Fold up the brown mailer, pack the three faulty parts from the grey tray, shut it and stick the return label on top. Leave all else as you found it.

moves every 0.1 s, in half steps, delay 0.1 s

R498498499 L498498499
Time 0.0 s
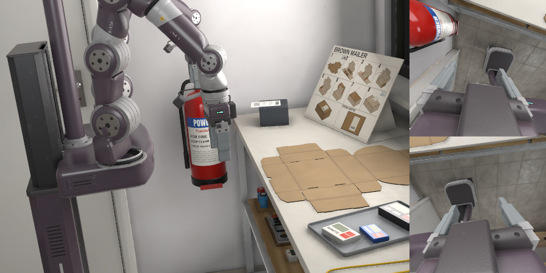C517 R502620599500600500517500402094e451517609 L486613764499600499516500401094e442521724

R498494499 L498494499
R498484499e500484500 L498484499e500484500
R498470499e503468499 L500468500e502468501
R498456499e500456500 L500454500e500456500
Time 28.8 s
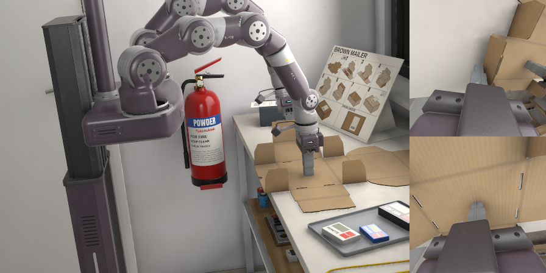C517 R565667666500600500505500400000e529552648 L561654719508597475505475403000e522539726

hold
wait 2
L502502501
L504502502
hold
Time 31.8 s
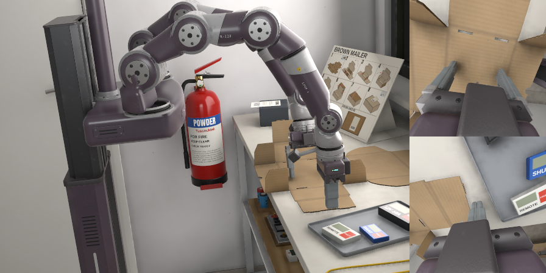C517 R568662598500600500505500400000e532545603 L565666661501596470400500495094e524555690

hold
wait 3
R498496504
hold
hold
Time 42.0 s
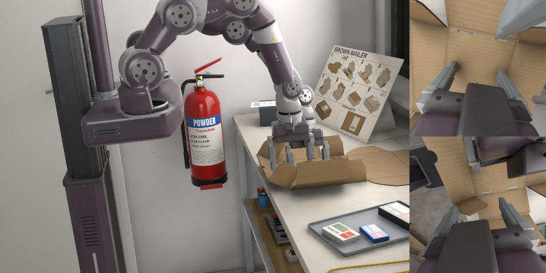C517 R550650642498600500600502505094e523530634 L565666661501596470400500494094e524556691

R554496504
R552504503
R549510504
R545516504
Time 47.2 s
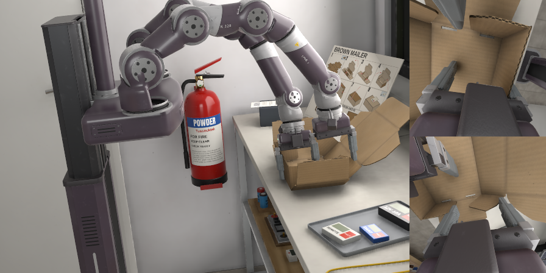C517 R580650644507600501600493506094e530542632 L558666661503596471400502495094e522552689

R448500497498500521500
R451508496498500517500
R459514498499500511500
R468516497
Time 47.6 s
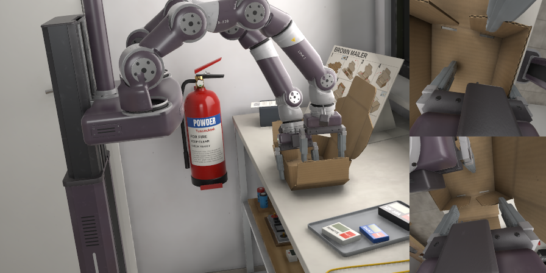C517 R571648643496600500600504506094e529538632 L558666661503596471400502495094e522552689

R479516497500500504500
R490518497499500497500
R496520498500500491500
R498520499
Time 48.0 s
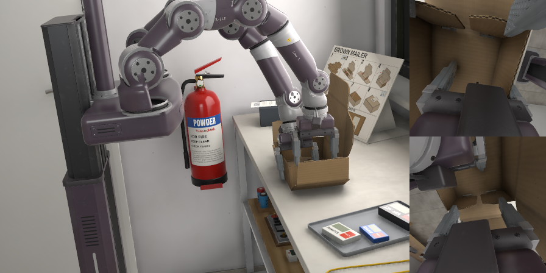C517 R566649643498600500600502506094e527537633 L558666661503596471400502495094e522552689

R498520499499500502476
R501522498
hold
R512518499
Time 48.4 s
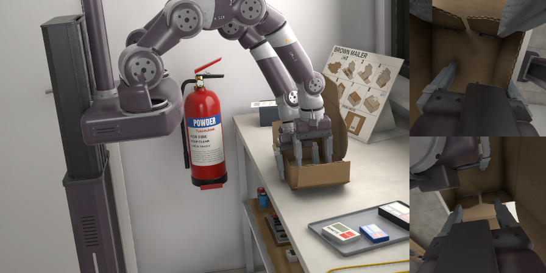C517 R565650643499600500600501506071e527537633 L558666661504596471400502495094e522552690

hold
hold
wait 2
R509522500 L489492504
R507524499501500498507 L485456508
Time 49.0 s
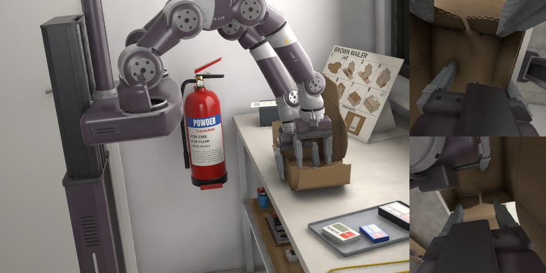C517 R565650643499600500600501506070e527537633 L557666661503596471400502495094e522553690

R504526500 L492410521
L495388538
L500388558
L506400574499500502496
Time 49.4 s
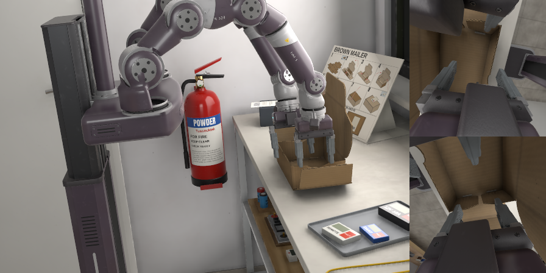C517 R566650643501600500600499506076e527536633 L555648667503595470400501495094e518538693

L513422596
L518446612496500503489
L523460621496500503500
L526466624497500501488
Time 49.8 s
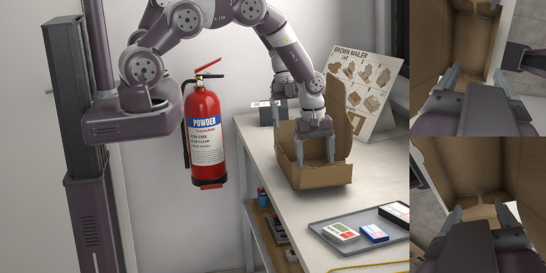C517 R567650643501600500600499506076e527536633 L558633687503595468400501494079e514525706

L522476627497500501500
L515488628497500501500
L507512626497500501500
L502528617497498501500
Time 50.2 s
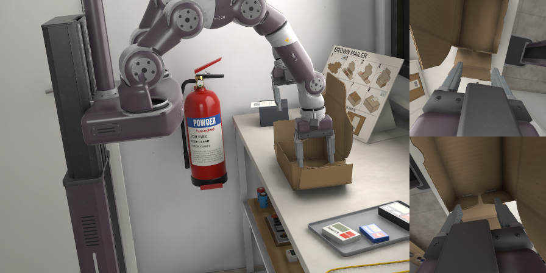C517 R567650643501600500600499506076e527536633 L561628713503594465400501494067e513524722

L499526573
L502510528
hold
L503500499
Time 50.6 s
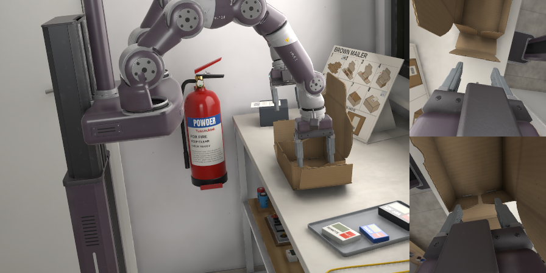C517 R567650643501600500600499506076e527536633 L561632726503593464400500494067e514529732

L503508499
L508542502
L513580502
L511600492
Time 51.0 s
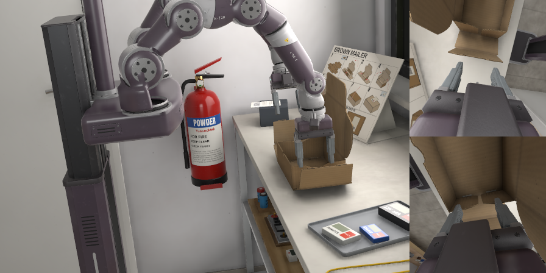C517 R567650643501600500600499506076e527536633 L562638726502593464400500493067e516531732

L506596479498500499500
L503558466489500499500
L503512457481502497500
L506478452486500497500
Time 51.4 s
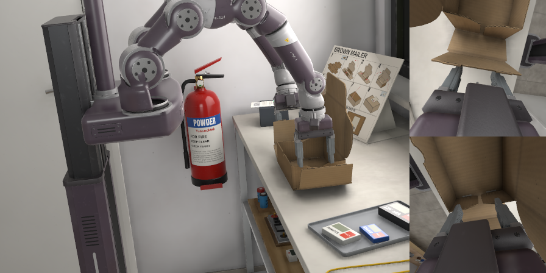C517 R567650643501600500600499506076e527536633 L563653721502591459400500494067e521545733

L506466447494500499500
L506466438
L505474431
L507486428
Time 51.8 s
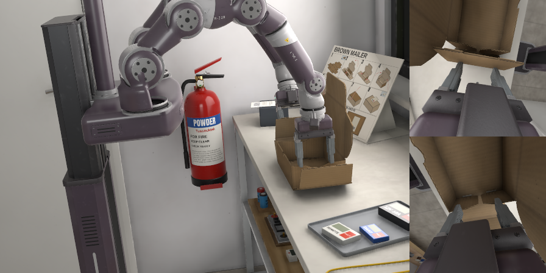C517 R567650643501600500600499506076e527536633 L563646710503589455400500494067e520541728

L507496432
L506508452
L504518473
L503522484506500501500
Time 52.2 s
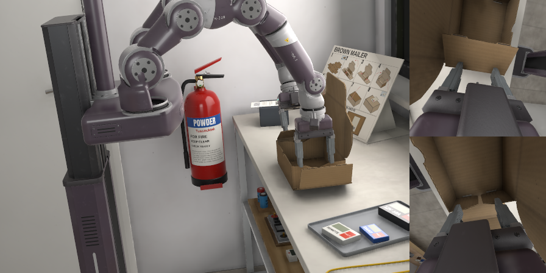C517 R567650643501600500600499506076e527536633 L564646698503589455400500494067e521539720

L503524486515500501500
L502528487524500501500
L504530488529500501500
L503530490521500499500
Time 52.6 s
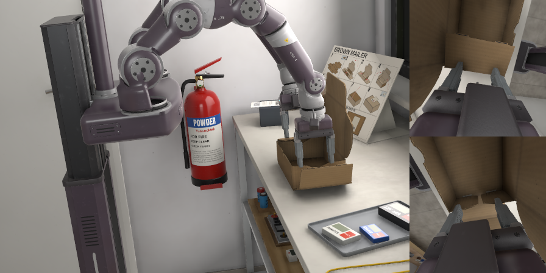C517 R567650643501600500600499506076e527537633 L564647696502594467400500494067e521538715

hold
hold
L503526495
hold
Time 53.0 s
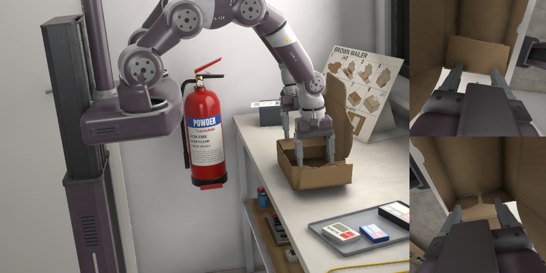C517 R567650643501600500600499506076e527537633 L564647696501596473400500494067e522537712

hold
hold
hold
hold
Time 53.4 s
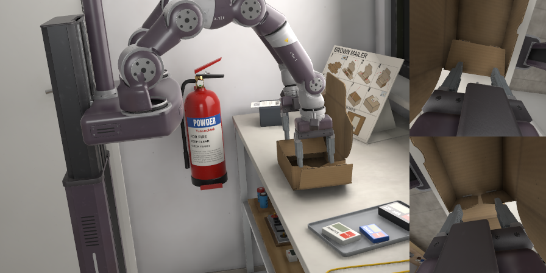C517 R567650643501600500600499506076e527537633 L564648695501596473400500494067e522538712

hold
L503520504
L502520505
L502520505
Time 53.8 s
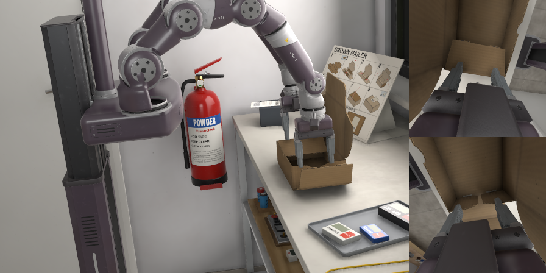C517 R567650643501600500600499506076e527537633 L564648696501596472400500494067e522538712

R498522499501502503500
R497486510505502503500
R497448528514500503495
R501440565533500501500
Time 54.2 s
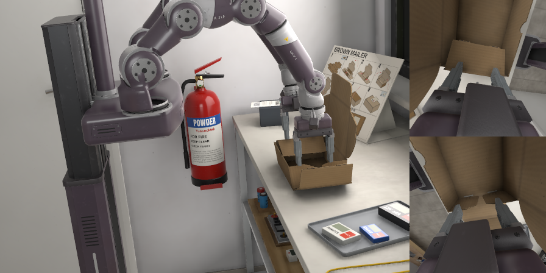C517 R566647644500600503600500506077e527536633 L564648696501596472400500494067e521537712

R499460598550500502494
R501480614558500504500
R503486620561500503500
R502498619564498502500
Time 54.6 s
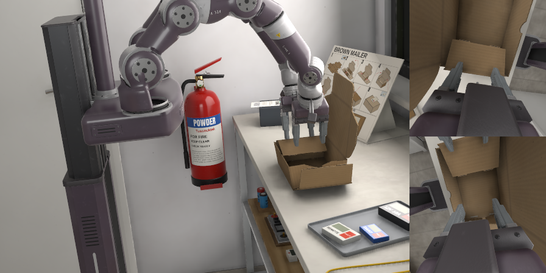C517 R565639664498594535600500506066e524531632 L564648696501596472400500494067e521537712

R503512611562498501500 L502520501498500499500
R504550587547500501500 L502516501487500498500
R502582559529500501500 L502510501477498497500
R500586540 L500508500470498497500
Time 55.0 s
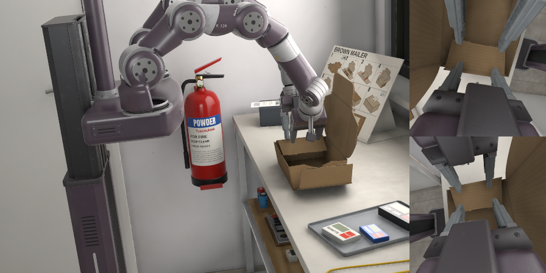C517 R565646684496576565600500507066e527545634 L564647696501594467400500494067e521538714

R498570535 L501508498469500496500
R497544528 L499506497472500497500
R497528523 L499506497479500497500
R497524519
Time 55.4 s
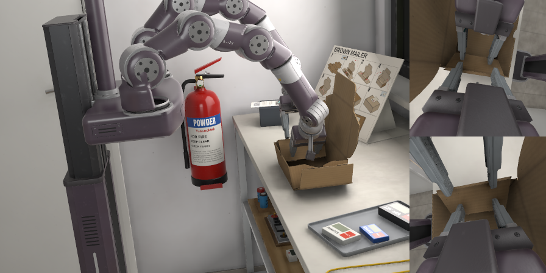C517 R565658690495573568600500507066e529559638 L564647696503585448400500494067e521542720

R497526521 L500508496496498498500
R497530523498502499500
R496534527
R497536530
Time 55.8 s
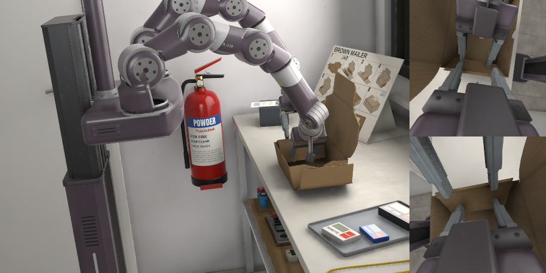C517 R565659692495572570600500507066e529562638 L564647696503584447400501495066e521543722

R495538533
R496534531
hold
hold
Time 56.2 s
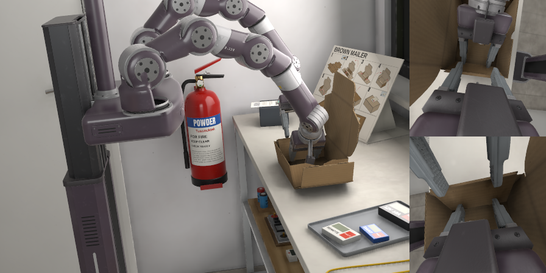C517 R565662694494573568600501507066e529565640 L565646697503585448400500495067e521542722

R501496494500500500500 L500498504501500498500
hold
L497490505
L495500497
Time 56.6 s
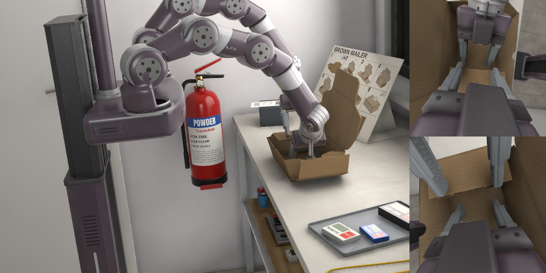C517 R565662694494573568600501508066e529565640 L565646698503585448400501495067e521541722

R499500497
R499494497
R498480499
R498468499
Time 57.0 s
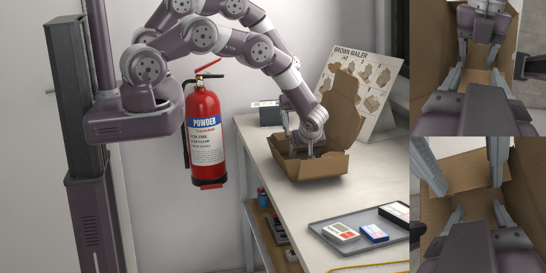C517 R565661694494573568600501507066e529564640 L565646698503585448400501495067e521541722

R498460499
R496454489496500500500
R501446471485498499500
R502444454472498497500
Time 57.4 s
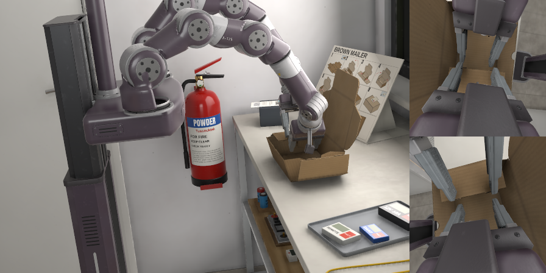C517 R565653693495574566600501507066e528557640 L565646698503585448400501495067e521541722

R501448443460498496500
R501454436451498496511
R501462429448496497500
R504474428446496496512
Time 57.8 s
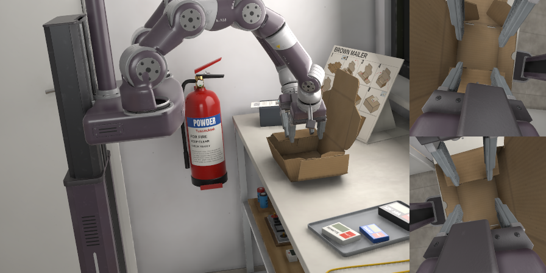C517 R566642681496591542600500508077e525539640 L565646698503585448400501495067e521541722

R508488426446498496500
R509502422451498496506
R509514422460498496500
R510518436470498497500
